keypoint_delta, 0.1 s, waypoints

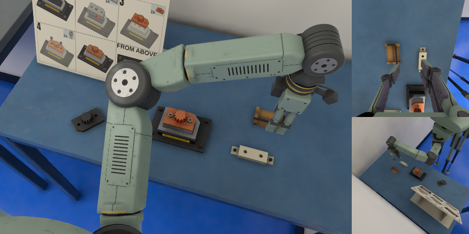R 263 652 367, 0 100 0, -28 0 -96, 50. Base. Camera 796, 1 87 49, 100 -1 0

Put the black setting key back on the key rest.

done
